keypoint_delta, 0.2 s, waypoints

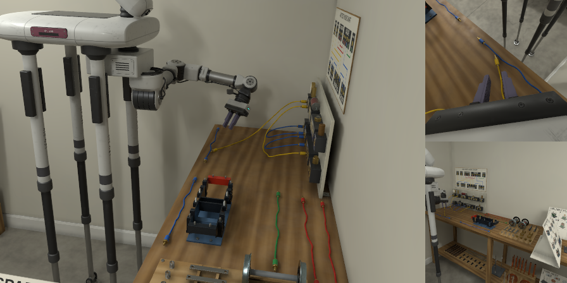R 95 609 1725, -44 77 -46, -73 -1 69, 25. Base. Camera 717, 1 37 93, 100 -4 0

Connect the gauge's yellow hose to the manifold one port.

R494527490487500508493500514 B500500500
